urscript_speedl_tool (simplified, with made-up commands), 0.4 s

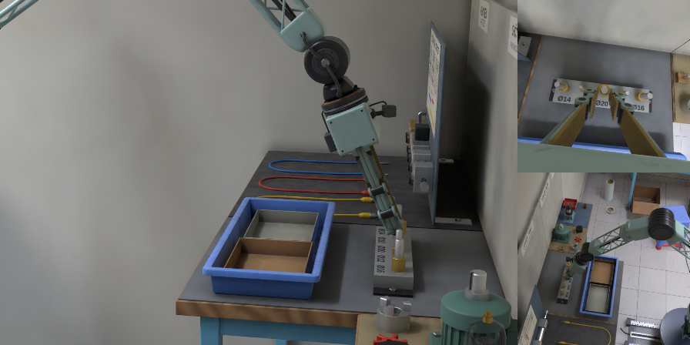R 269 513 1627, 40 91 -7, -16 0 -99, 28. Camera 609, 0 25 97, 100 -1 0

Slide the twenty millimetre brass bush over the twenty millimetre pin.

speedl(in_tool([-0.026, 0.000, 0.060, 0.00, 0.00, 0.00]), a=5)
rq_move(254)
